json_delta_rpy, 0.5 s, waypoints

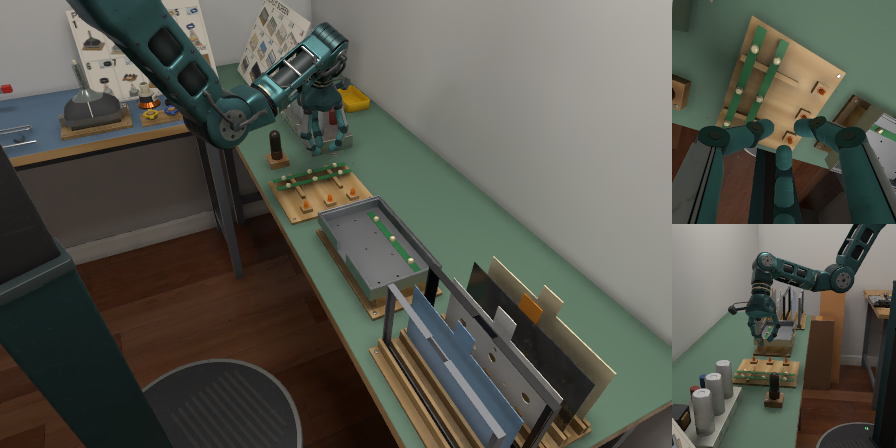R 508 40 122, -5 -11 -99, -41 -91 12, 26, tips 0 -21 152, 18 11 152, -19 11 153. Base. Camera -116 -620 643, 54 54 -64, 70 -71 -1

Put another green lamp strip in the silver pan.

{"arm": {"position": {"x": 11.9, "y": 62.2, "z": 9.3}, "rotation": {"roll": -0.9, "pitch": 0.4, "yaw": 5.8}, "thumb": {"thumb_x": 0.0, "thumb_y": 0.1, "thumb_z": -0.1}, "index": {"index_x": 0.3, "index_y": -0.2, "index_z": 0.0}, "middle": {"middle_x": -0.6, "middle_y": -0.2, "middle_z": -0.1}}}
